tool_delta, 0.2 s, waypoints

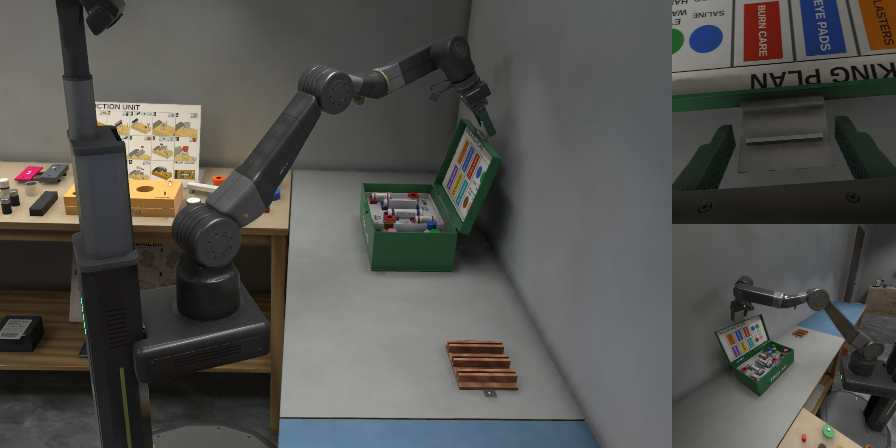R 423 492 1731, 53 85 3, -6 0 100, 82. Base. Camera 1642, 2 42 91, 100 -4 0

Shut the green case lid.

R498500507500500500500 B500500500
